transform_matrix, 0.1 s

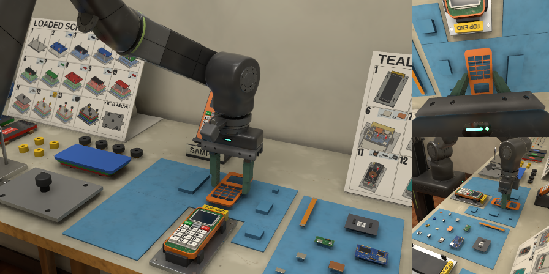R 558 -278 23, 1 0 -100, 4 100 0, 55. Camera -156 -530 454, 84 36 -40, 40 -92 1
matrix: -0.999 0.039 0.006 0.558 0.039 0.999 -0.002 -0.278 -0.006 -0.002 -1.000 0.023; gripper: 0.055

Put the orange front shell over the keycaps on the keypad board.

matrix: -0.999 0.039 0.003 0.547 0.039 0.999 0.000 -0.278 -0.003 0.001 -1.000 0.037; gripper: 0.046
